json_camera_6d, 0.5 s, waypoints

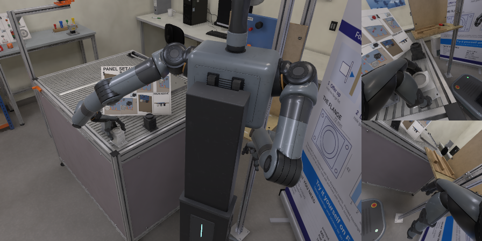R 338 190 1321, 0 83 56, -26 -54 80, 96, tips 17 -13 122, 29 106 123, 6 107 125, -18 107 121. L -337 73 1459, 31 90 29, -64 43 -64, 57, tips 17 -9 124, 27 -83 124, 6 -84 125, -13 -41 67. Base. Camera 1854, 0 -82 -57
{"right": {"position": [0.338, 0.190, 1.321], "rotation": [-0.964, 0.150, -0.217, -0.264, -0.543, 0.797], "gripper": 0.096, "thumb": [0.017, -0.013, 0.122], "index": [0.029, 0.106, 0.123], "middle": [0.006, 0.107, 0.125], "ring": [-0.018, 0.107, 0.121]}, "left": {"position": [-0.337, 0.073, 1.459], "rotation": [0.705, -0.014, -0.709, -0.636, 0.430, -0.641], "gripper": 0.057, "thumb": [0.017, -0.009, 0.124], "index": [0.027, -0.083, 0.124], "middle": [0.006, -0.084, 0.125], "ring": [-0.013, -0.041, 0.067]}, "base": [0.000, 0.000, 0.000]}

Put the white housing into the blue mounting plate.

{"right": {"position": [0.338, 0.190, 1.321], "rotation": [-0.965, 0.150, -0.217, -0.264, -0.543, 0.797], "gripper": 0.096, "thumb": [0.017, -0.013, 0.122], "index": [0.029, 0.106, 0.124], "middle": [0.006, 0.107, 0.125], "ring": [-0.018, 0.107, 0.121]}, "left": {"position": [-0.337, 0.073, 1.458], "rotation": [0.705, -0.014, -0.709, -0.636, 0.430, -0.641], "gripper": 0.035, "thumb": [0.017, -0.014, 0.124], "index": [0.026, -0.078, 0.124], "middle": [0.006, -0.075, 0.125], "ring": [-0.013, -0.041, 0.067]}, "base": [0.000, 0.000, 0.000]}
